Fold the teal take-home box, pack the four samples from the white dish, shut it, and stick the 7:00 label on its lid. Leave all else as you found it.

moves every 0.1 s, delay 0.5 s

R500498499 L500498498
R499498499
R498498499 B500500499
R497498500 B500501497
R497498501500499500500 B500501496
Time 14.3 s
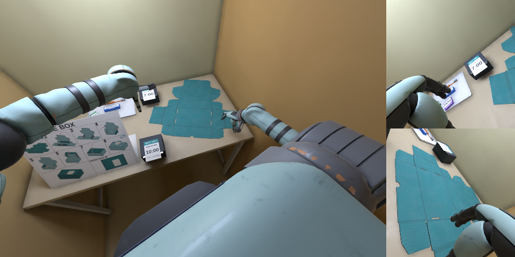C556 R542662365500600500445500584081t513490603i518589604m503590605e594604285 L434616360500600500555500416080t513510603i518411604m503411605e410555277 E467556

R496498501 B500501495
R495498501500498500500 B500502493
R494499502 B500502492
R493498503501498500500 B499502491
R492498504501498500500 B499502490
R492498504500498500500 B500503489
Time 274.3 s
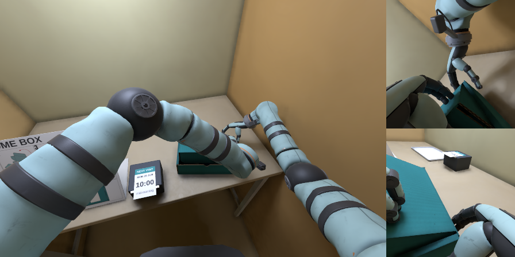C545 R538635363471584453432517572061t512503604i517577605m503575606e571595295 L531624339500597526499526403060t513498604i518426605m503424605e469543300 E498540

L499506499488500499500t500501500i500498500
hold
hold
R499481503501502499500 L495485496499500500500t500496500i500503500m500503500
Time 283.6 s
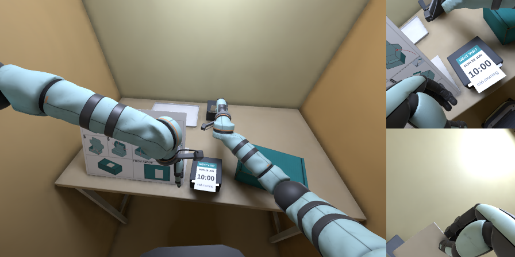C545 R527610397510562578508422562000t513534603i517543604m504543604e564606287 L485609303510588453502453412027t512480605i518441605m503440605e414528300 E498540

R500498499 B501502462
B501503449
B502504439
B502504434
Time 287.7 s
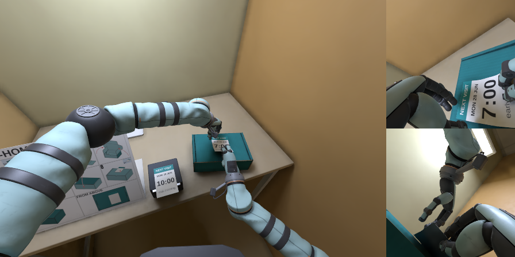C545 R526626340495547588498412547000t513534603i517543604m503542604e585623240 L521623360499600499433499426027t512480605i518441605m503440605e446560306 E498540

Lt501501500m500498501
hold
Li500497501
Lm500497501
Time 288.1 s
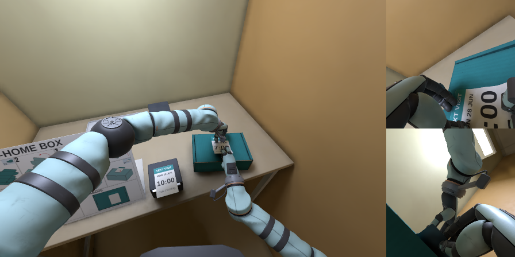C545 R526626340495547588497412547000t512533603i517543604m503543604e585623241 L526628361500600500433500426026t512480605i518442605m503442605e451564305 E498540

Rt499504499i500497499
R500498500t500501500i500499500m500499500 L499505498t502500500i501496501
Rt500499500i500501500m500501500 Lm501496502
R500497500t500499500i500502500m500502500 L499504498i501495501
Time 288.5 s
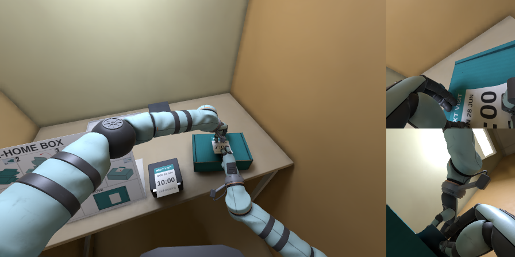C545 R527626340495547588497412547000t512533603i517543604m503543604e585623241 L526628362500600500433501426026t512481605i518442605m503442605e451564305 E498540

R500497500t500498500i500502500m500502500
R500497500t500497500i500503500m500503500 Li500495501
Rt500495500i500504500m500504500 L500504498t499500500
R500498499t500495500 Lm499496502
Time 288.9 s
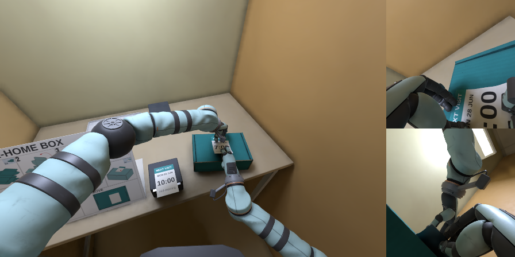C545 R527626340495547588497412547000t512533603i517543604m503543604e585623241 L526628362500600501433501426026t512481605i518442605m503441605e451564305 E498540

R500497498 Li500494501
R500497493
R501497487 Li500494501
R501496483
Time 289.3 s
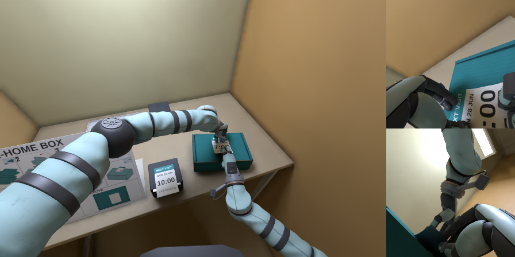C545 R527625340495547588497412547003t512530603i517546604m503546604e585623241 L526628361500600501433501426027t514481605i518442605m504441605e451564305 E498540

R502496480t500501499 Li499493501m500495501
R508494474499499500500t500502498
R519493471498499500500t500502499e525489476 L498503499m500494502
R536492478497498500500t500502499e538479478 L499497500
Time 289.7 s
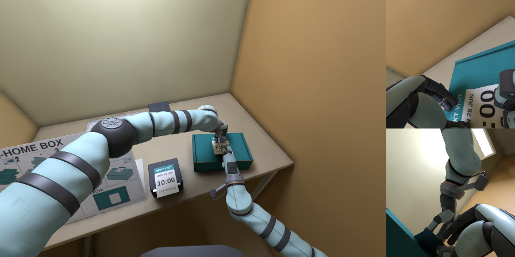C545 R527625339495547588497412547010t512525604i517548604m503548604e586623239 L526628361501600500433501426027t513481605i518442605m503441605e451564305 E498540

R549491487496497499500e546468480 L499490499500498500500i500498501
R554489490496496499500t500501500e547460481 L500488490500490500500i500502500m500499500
R550488490496497500500e541457482 L500490479499483500500i500504499m500503499e499480503
R529492492498498500500e523473490 L500495473499479500500i500504499m500504498
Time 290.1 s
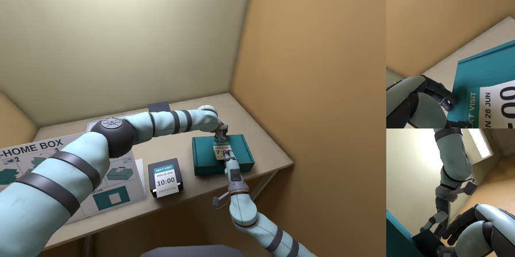C545 R530623330494548588497412548009t512526603i517548604m503548604e592621231 L526628361500600500433500426029t513481605i518439606m503440605e451564306 E498540

R508496496 L500498473500478500500
R500499500t500500501 L499504480500482500500
L499507488500488500500m500501500
L500510493500493500500
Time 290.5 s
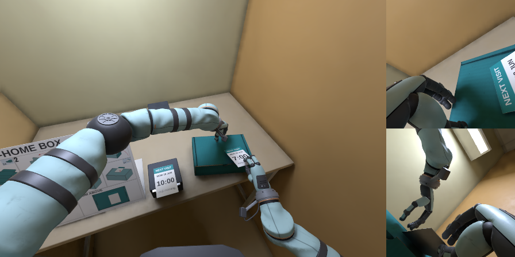C545 R551619322490554584494416553008t512528602i517548604m503548604e611604221 L526625357500600500441500419032t513481605i517437606m503436607e448558305 E498540

L500510496500496500500
L499505497
L499503497
hold
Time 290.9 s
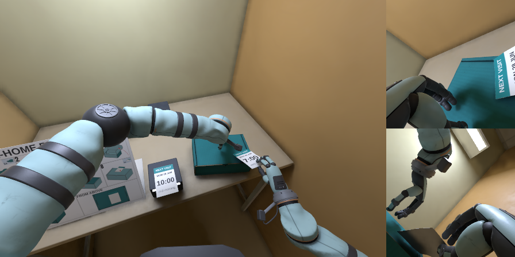C545 R556618322489554583493416554008t512528603i517548604m503548604e613602221 L526626349500600500466500406028t513481605i517440605m503440605e451556306 E498540

Li501501500
hold
hold
Rt500500501i501501501m500500501 Li501501501m500499501
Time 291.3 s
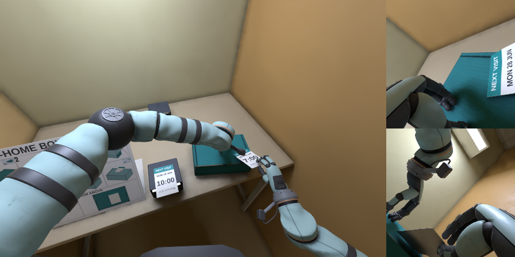C545 R556618322489554583493416554008t512528604i517548604m503548604e613602221 L526628348500600501471501404028t513481605i517439605m503440605e452557306 E498540

Rt500502501i501499501m500497501
Rt500503501
Rt500505500i500496500m500496500
Rt500505500i500496500m500495500
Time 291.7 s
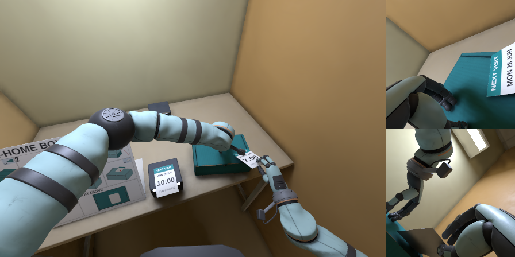C545 R556618322489554583493416554008t512528604i517548604m503548604e613602221 L526628348500600501471501404028t513481605i518440605m504441605e452557306 E498540

Rt500505500i500496500 Li500501500
Ri500496500
Rt501504498i500499499m500500499
Rt501508497i499496498m501499499 Lm500498500
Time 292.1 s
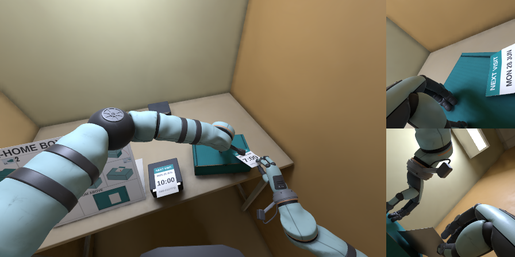C545 R556618322489554583493416554003t512530605i518547605m503545605e613602221 L526628348500600501471501404028t513481605i518440606m504441605e452557306 E498540

R499498499t501511495i499495497m501497498
Rt501510496
Ri500494498m500495498 Li500501499
R500498500 L499501498
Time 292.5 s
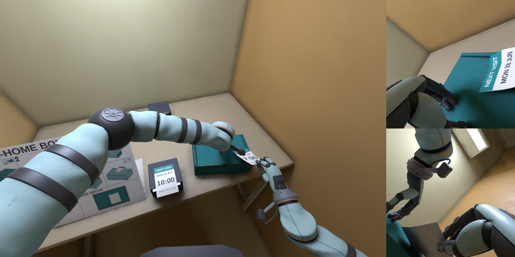C545 R556618322489554583493416554000t512533605i518544606m503543606e613602221 L526628348500600501471501404028t513481605i518440606m504441605e452557306 E498540

L494489498499503501500
R499497500 L486475499499506500500
R497489501 L469472502499513500500i500500501m500501500
R495481502 L453478503499521500500i500499501e446482504
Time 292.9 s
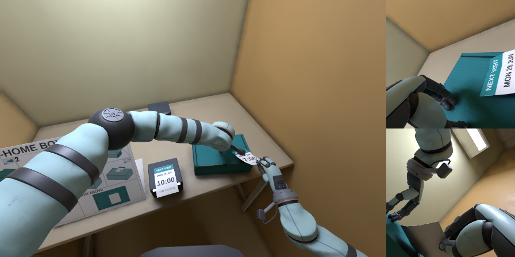C545 R556618322489554583493416554000t513535604i518544605m504543605e613602221 L526628348500600501471501404028t513481605i518440605m504440605e452557306 E498540

R493478504 L446482504500524500500e439483498
R494478507 L449484504500522500500m500501500
R494477508 L469490502499514500500
R494478508 L490496501
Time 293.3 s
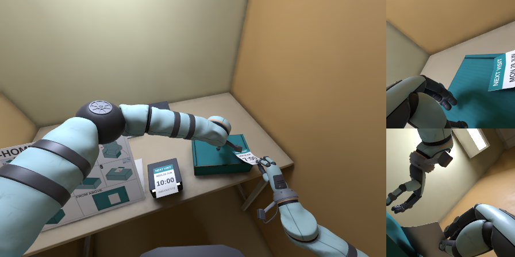C545 R555616322489554583493416554000t513534604i518543605m503543605e613601221 L519621348500600500461500408028t513481605i518441605m504439605e441552307 E498540

R497486505 L499498500
L500498499500500500500
hold
hold
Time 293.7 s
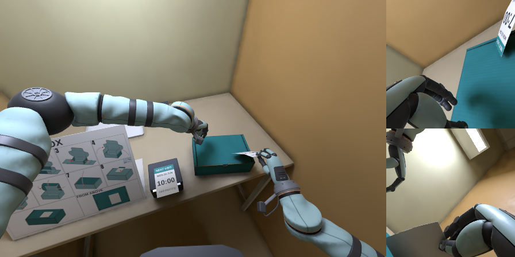C545 R554607325489554583493416554000t513534604i518543605m503543605e616600227 L501615350500600500436500423028t513481605i518440606m504440605e421546306 E498540

hold
hold
L499499499
L498499499
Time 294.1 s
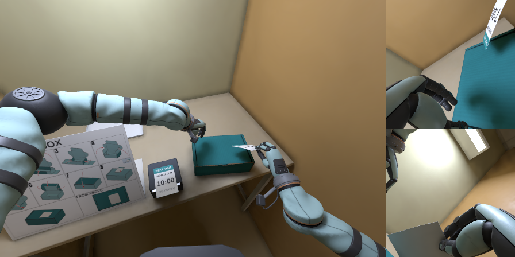C545 R552604327489554583493416554000t513534604i518543605m503543605e615600229 L500615350500600500435500424028t513481605i518440606m504440605e420546305 E498540

R499498499 L498499499
hold
L499499499
hold
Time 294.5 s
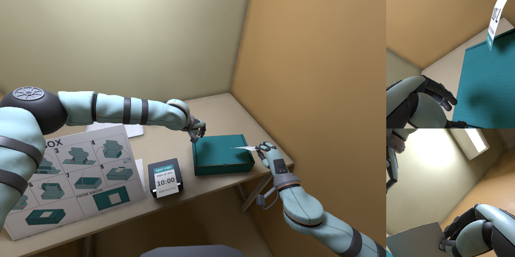C545 R552604327489554583493416554000t513534604i518543605m503543605e615600229 L500615350500600500435500424028t513481605i518440606m504440605e420546305 E498540

R489500504501504498500
R471502514503510495500e465537528
R458503521505514493500e446547538
R453502523505515493500e435543538
R456504520504514493500e437532531
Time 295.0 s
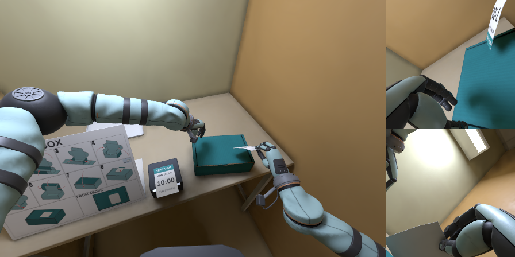C545 R552604327489554583493416554000t513534604i518543605m503543605e615600229 L500615350500600500435500424028t513481605i518440606m504440605e420546305 E498540

R463508517503511494500e447520524
R475513511502507496500e465511515
R489517504501503499500e485504504
R498519498 L510500499500503500500
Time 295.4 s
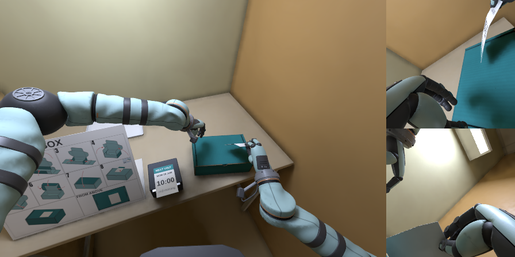C545 R540605334507550586495414550000t513534604i518543605m503543605e593618243 L500615350500600500435500424028t513481605i518440606m504440605e420546305 E498540

R501519492500500500500 L527504500500509499500
R502518489 L539506501500514498500
R502518489 L543506502500515498500
R501519490 L543506502500514497500
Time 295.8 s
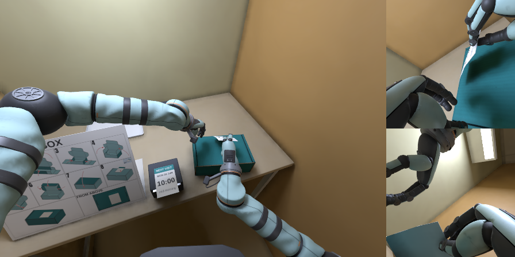C545 R527610341524545586496412547000t513534604i518543605m503543605e578624249 L500615350500600500435500424028t513481605i518440606m504440605e420546305 E498540

R500520491 L542507501501514497500
R500514494 L534508500501513497500
R500506496 L520512498500511498500
L505514497500507499500
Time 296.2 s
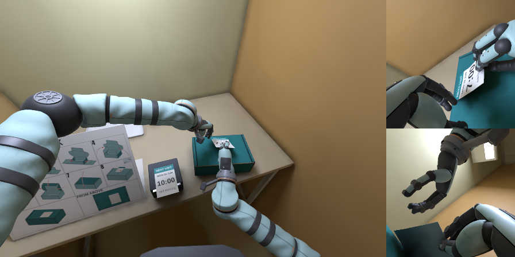C545 R527619338524544586496412547000t513534604i518543605m503543605e578625245 L512617351501600499425501434028t513481605i518440606m504440605e432551307 E498540

L491514496501503499500
L487513496
L492512497
L498508498
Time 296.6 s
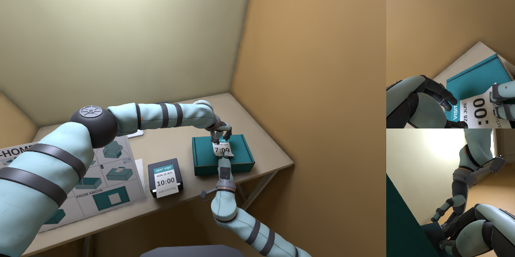C545 R527626335524545586496412547000t513534604i518543605m503543605e578626242 L529621351505600499413503451028t513481605i518440606m504440605e445561306 E498540

hold
L500506499
R500498500t500509497m500495497 Lt500502501
hold
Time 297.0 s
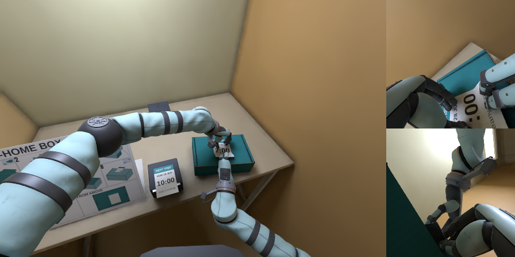C545 R527627335524545586496412547000t513534604i518543605m503543605e578626242 L527628350506600499411504455028t513481604i518440606m504440605e442565306 E498540

hold
Rt501507498i499497499m501496498 L500505499500500500500t500503501
R500498500t500502499i500499499m500499499 L500505499499500501500
R500497500t500499500i500501500m500501500 L500505500499500501500
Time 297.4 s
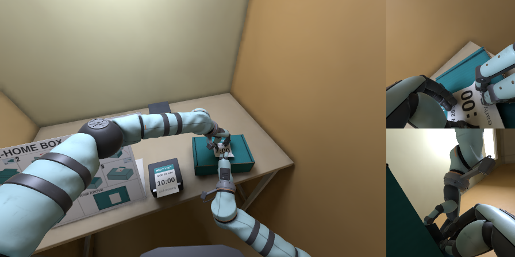C545 R527627336524545586496412547000t513534604i518543605m503543605e578626242 L527628351505600499411504455027t513480604i518440606m504441605e443566306 E498540

R500496499t500499500i500502500m500502500 L500504499500500501500
R500496499t500498500i500502500m500502500 L499504499500500501500m500499501
R500496499t500498499i500503500m500503500 Lm500498501
R500496499t499495499i500506500m500507500 Lt500503500
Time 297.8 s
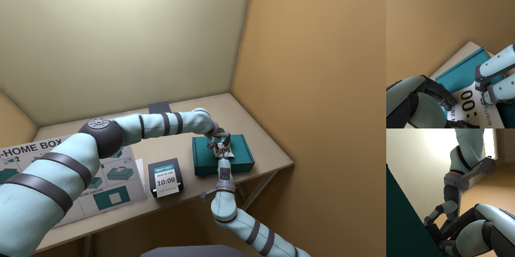C545 R527627336524545586496412547000t513533604i518543605m503543605e578626242 L527628351504600498411503455027t513480604i518440606m503441605e444565306 E498540

R500496499t499490499i500511500m500512500e503499503
Rt499490500i500509501
Rt498491500i500506501 Lm500497501
hold
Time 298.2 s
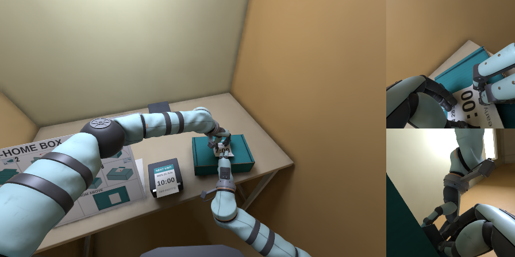C545 R527626336524545586496412547002t514530605i518545604m503545605e578626242 L527628351503600497411501455027t513481605i518441606m504442605e444565306 E498540

Ri500501500
Lm500496502
Rt498499500
R500498498
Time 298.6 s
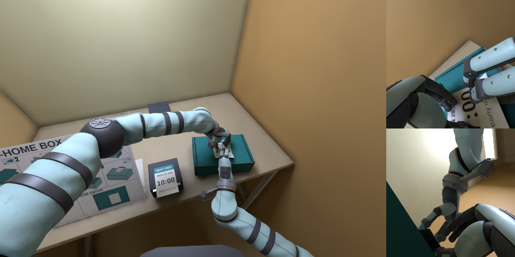C545 R527625335524545586496412547024t514519604i518555605m503556605e579625243 L527628351503600498411502455027t513481604i518441605m504442605e444565306 E498540

R500497496t498500500 Li500500499
R500497493t498501500
R500497490t498502499 Lt499503501m499495502
R501497489t500504500 Li500500501
R501498489t501504500
R502498487 Lm500495502
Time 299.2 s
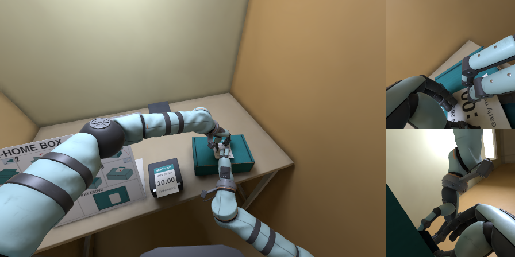C545 R527625335524545586496412547027t513517604i518556605m503557605e579625243 L527628351503600498411502455027t513481604i518441605m504442605e444565306 E498540

R512496484499498501500
R525495483498495503500 Lm500494502
R538492488497491505500e552474485
R547490493496487507500e563461489 Lt500504500i500500499
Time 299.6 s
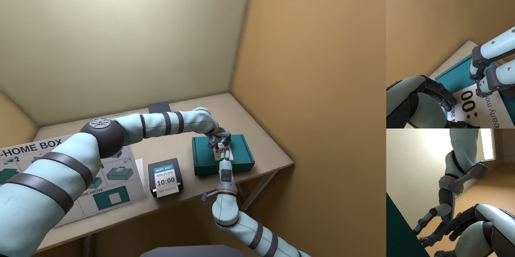C545 R528624331524545586496412547024t512520604i518556605m503557605e580626239 L527628351503600498411502455027t512481605i518440605m503441605e444565306 E498540

R550489495495485509500e564450487
R545489496495487508500e554447488 Lm500494503
R526492497497492504500 Lt500504501
R507496499 Lm500493503
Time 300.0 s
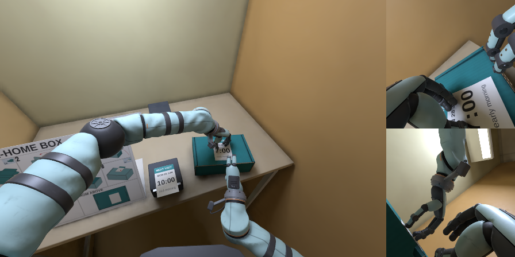C545 R535622325518547586496413549022t512522604i518556605m503557605e594619233 L527628351503600498411502455027t513480605i518440606m503441605e444565306 E498540

Li500500501m500492503
R499499500
L498503499
L499496497m500492503
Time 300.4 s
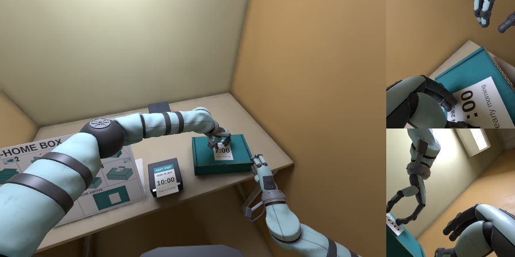C545 R554619322494555584496416554022t512522604i518556605m503557605e616599228 L526628351503600498411502455027t513481604i518441605m503442605e443565306 E498540

L499489493500501500500
L500489483500503500500t500499500m500496501e493487503
L501494474499504500500t500497499m500504498
L501500474499504500500m500506497
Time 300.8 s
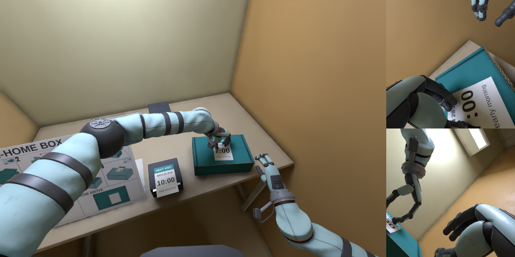C545 R555618322493555583495416554022t512522604i518556605m503557605e616599228 L526628351503600498411502455028t513481605i518440606m504441605e444565306 E498540

L500506480500503500500m500505498
L500509489500502500500
L500508496m500501500
L499504499
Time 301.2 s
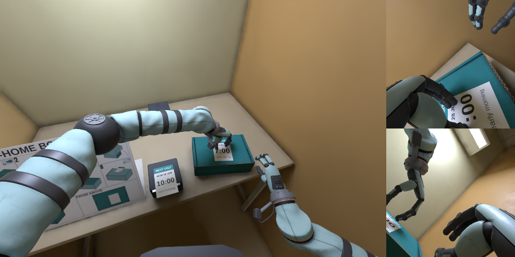C545 R555618322493555583495416555022t512522604i518556605m503557605e616599227 L526625345503600498409501458034t513484605i518440606m504434608e440560306 E498540

hold
hold
L498494505i500500499
L498487512
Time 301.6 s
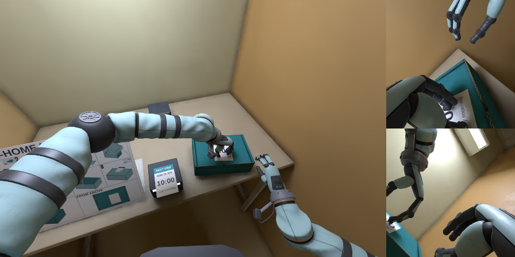C545 R555618322493555583495416554022t512522604i518556605m503557605e616599227 L527628339503600497408501461028t513481604i518440606m504440605e439562306 E498540

L497488524
R499498499 L496494533
L496500534
L497505528
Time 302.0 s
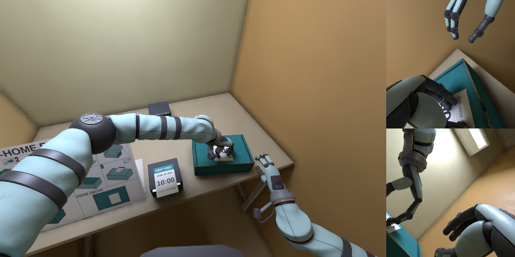C545 R555618322493555583495416554022t512522604i518556605m503557605e616599227 L527628340503600497408501461028t513481604i518441605m504440605e439562307 E498540

L498508516
L498509505
L498505500
L498504499
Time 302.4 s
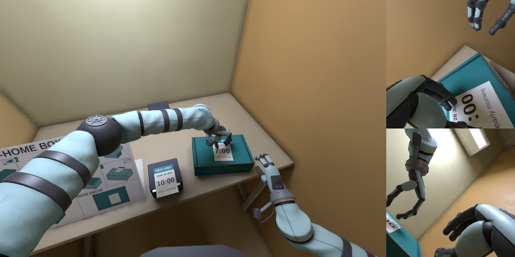C545 R555618322493555583495416554022t512522604i518556605m503557605e616599227 L526626353502600497408501461028t513481604i518441605m504440605e445565305 E498540

Lt500498500
Lt501494499i500503500m500502500
Lt501490498i500505499m500503500
hold
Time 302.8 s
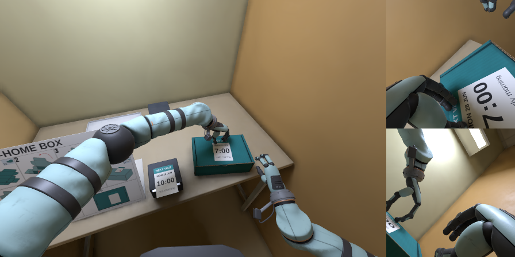C545 R555618322493555584495416554022t512522604i518556605m503557605e616599228 L526628358503600497408502461027t513481604i518441605m504440605e449569304 E498540

Rt500496500i500504500m500503500 L498501499
Rt500491500i500510500m500509500 L496486497500499501500t500503501i500496501m500497501
Rt500486500i500514500m500514500 L493469493500496501500t499516503i500487502m500489502e482474508
Rt500485500i500514500m500515500 L484465480501488502500t499523502i500482501m500484501
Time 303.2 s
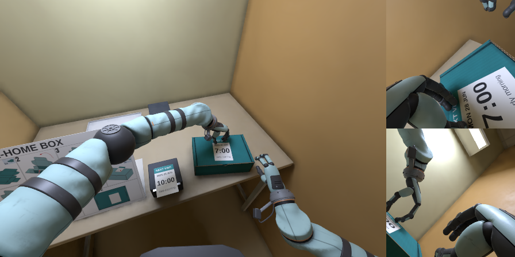C545 R555618322493555584495416554022t512522604i518556605m503557605e616599228 L526628358503600497408502461023t513478604i518443605m504441604e450569304 E498540

L473472465502479503500t499519500i500485500m500487500
L466479456502475503500
L463482453502473503500t500505500
L464482453502471504500
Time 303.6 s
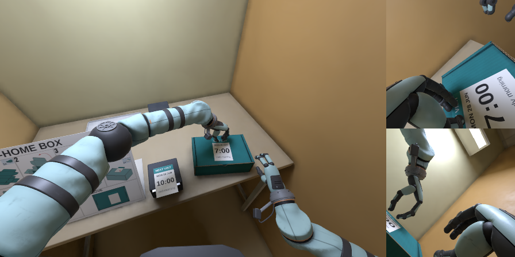C545 R555618322493555583495416555038t512514604i518565605m503565605e616599227 L525622356502600498409501459025t513477604i518440605m504438605e445563305 E498540

R499498500 L464482454502471504500
L464483455502472504500
L466483457502473504500
L477488471501482503500
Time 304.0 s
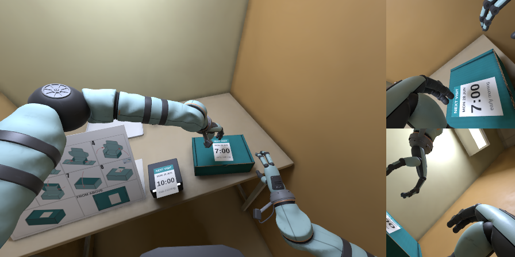C545 R555618322493555584495416554057t512504604i518574605m503575605e616599227 L511613340498600502429500430057t512495604i518426605m504426605e428541307 E498540

L491495488500493502500
hold
hold
hold
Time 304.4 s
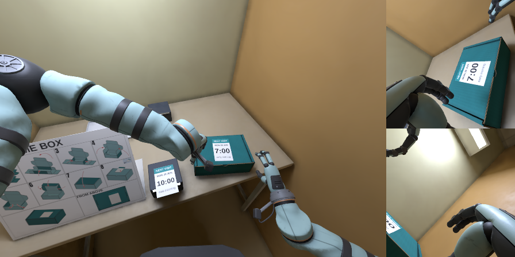C545 R555618322493555584495416554058t512504604i518574605m503575605e616599227 L496606321492600504465501406058t512496605i518425605m504425605e425528303 E498540

hold
R499498498
R499498497 L500498498
R499498498
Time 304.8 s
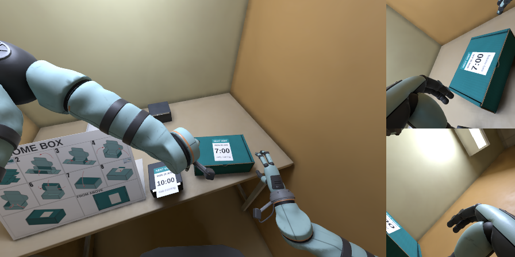C545 R555618322493555583495416555058t512504604i518574605m503575605e616599227 L494605318490599503471500404058t512496605i518425605m504425605e425526303 E498540

hold
hold
hold
hold
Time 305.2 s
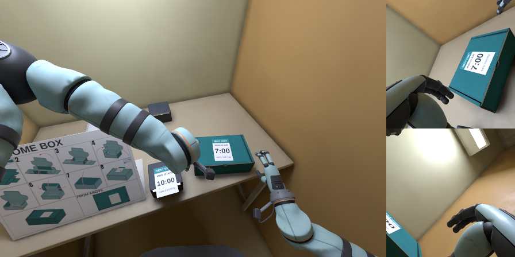C545 R555618322493555583495416554058t512504604i518574605m503575605e616599227 L494605318490599503470500404058t512496605i518425605m504425605e426525303 E498540

hold
hold
hold
hold
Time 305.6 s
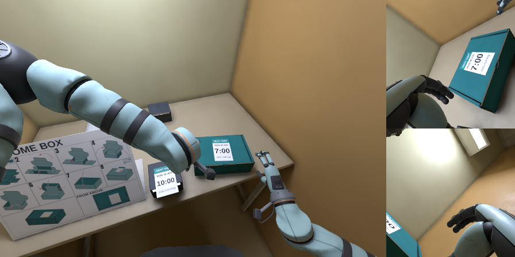C545 R555618322493555583495416554058t512504604i518574605m503575605e616599227 L494604318490599503470500404058t512496605i518425605m504425605e426525303 E498540

hold
hold
hold
hold
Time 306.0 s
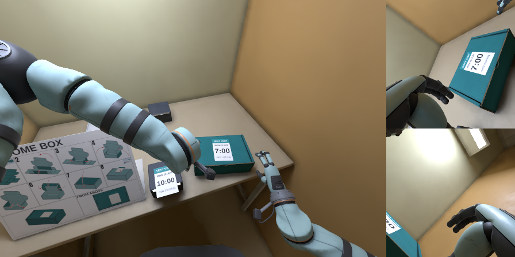C545 R555618322493555583495416554058t512504604i518574605m503575605e616599227 L494604318490599503470500404058t512496605i518425605m504425605e426525303 E498540

done
